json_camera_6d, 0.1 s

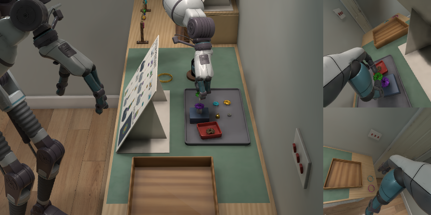R -217 -28 1349, 2 83 56, 85 28 -44, 119, tips 21 -14 152, 30 130 154, 6 130 155. L 150 -48 1906, 2 83 56, -17 -55 82, 15, tips 25 -31 134, 27 -78 136, 9 -56 79. Base. Camera 1150, -2 -83 -56
{"right": {"position": [-0.217, -0.028, 1.349], "rotation": [0.522, -0.487, 0.700, 0.853, 0.279, -0.441], "gripper": 0.119, "thumb": [0.021, -0.014, 0.152], "index": [0.030, 0.130, 0.154], "middle": [0.006, 0.130, 0.155]}, "left": {"position": [0.150, -0.048, 1.906], "rotation": [-0.986, 0.110, -0.126, -0.166, -0.551, 0.818], "gripper": 0.015, "thumb": [0.025, -0.031, 0.134], "index": [0.027, -0.078, 0.136], "middle": [0.009, -0.056, 0.079]}, "base": [0.000, 0.000, 0.000]}

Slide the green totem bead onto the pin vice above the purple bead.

{"right": {"position": [-0.217, -0.028, 1.349], "rotation": [0.522, -0.487, 0.700, 0.853, 0.279, -0.441], "gripper": 0.119, "thumb": [0.021, -0.014, 0.152], "index": [0.030, 0.130, 0.154], "middle": [0.006, 0.130, 0.155]}, "left": {"position": [0.151, -0.042, 1.910], "rotation": [-0.986, 0.111, -0.126, -0.167, -0.550, 0.818], "gripper": 0.001, "thumb": [0.024, -0.035, 0.131], "index": [0.028, -0.070, 0.133], "middle": [0.009, -0.056, 0.079]}, "base": [0.000, 0.000, 0.000]}
